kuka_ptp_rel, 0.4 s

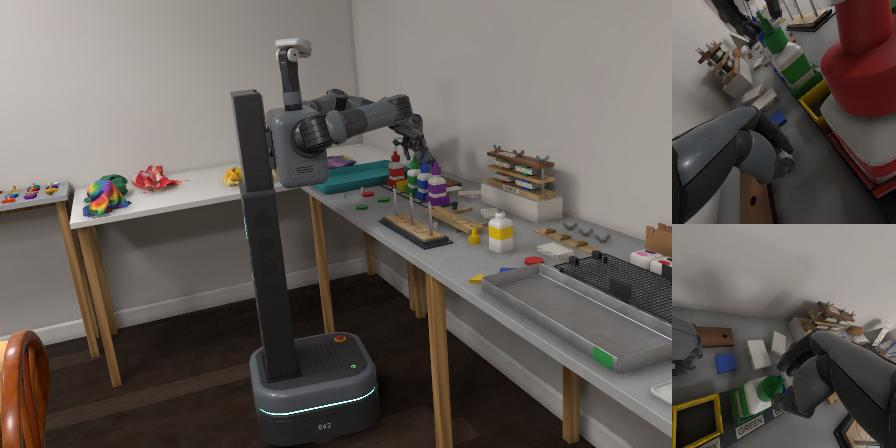R joints 99 14 -83 91 70 -105 133, 520 137 156, 1 0 -100, 78 -63 1, 34, tips 13 21 123, 26 71 125, 6 73 125, -14 43 56. L joints 79 69 -94 79 141 -55 -79, 600 281 23, 1 0 -100, -14 99 0, 4, tips 17 -36 123, 24 -57 124, 6 -57 124, -14 -42 57. Torso joints 587. Base. Camera -245 -2224 669, 17 94 -29, 97 -21 -10

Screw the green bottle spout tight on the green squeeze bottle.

R: PTP_REL {A1 0.32, A2 14.27, A3 1.77, A4 14.27, A5 -2.60, A6 5.02, A7 -12.10}
R: GRIP(44.0)
R: SET_thumb({thumb_x 2.6, thumb_y -1.5, thumb_z 0.1})
R: SET_index({index_x 0.1, index_y 1.8, index_z 0.0})
R: SET_middle({middle_x 0.0, middle_y 1.6, middle_z -1.0})
R: SET_ring({ring_x 0.2, ring_y -1.2, ring_z 7.2})
L: PTP_REL {A1 9.72, A2 8.27, A3 -2.70, A4 16.47, A5 -3.92, A6 4.66, A7 16.19}
L: GRIP(0.0)
